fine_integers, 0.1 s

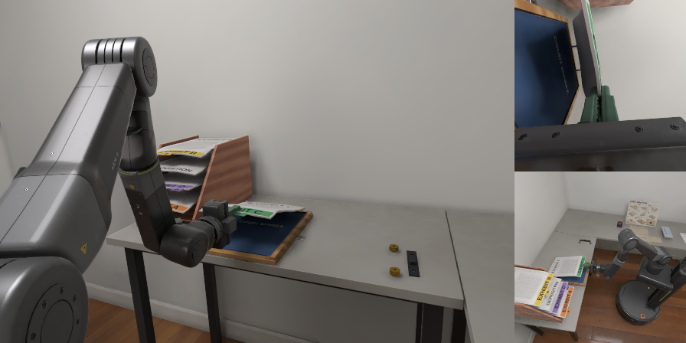R 633 297 897, 96 29 0, 0 0 100, 4. Base. Camera 36 -339 1209, 72 66 -23, 66 -75 -6
63270,29722,89728,10522,14219,14195,358,0,0,0

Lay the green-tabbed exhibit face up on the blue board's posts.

62892,29630,89013,10495,14204,14210,0,-1,-1,0
